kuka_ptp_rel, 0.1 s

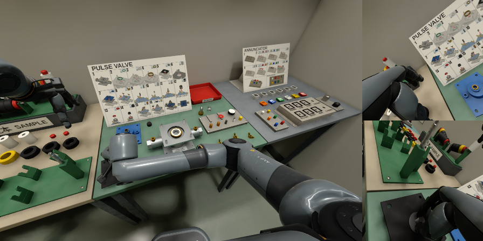R joints 54 13 -73 107 28 -73 49, 413 213 29, 0 0 -100, 64 77 0, 1, tips 16 34 123, 25 59 125, 6 44 67, -13 40 59. L joints 72 107 -61 114 -95 65 -134, 521 328 233, 1 -1 -100, -97 -26 0, 96, tips 17 13 122, 29 -106 123, 6 -107 125, -18 -107 121. Torso joints 629. Base. Head -8 45. Camera 131 -11 536, 70 -10 -71, -14 -99 0

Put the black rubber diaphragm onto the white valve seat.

R: PTP_REL {A1 0.89, A2 0.27, A3 1.79, A4 1.64, A5 1.36, A6 -2.31, A7 0.12}
R: GRIP(0.0)
R: SET_middle({middle_x 0.0, middle_y 0.0, middle_z -1.4})
R: SET_ring({ring_x 0.0, ring_y 1.0, ring_z -0.4})
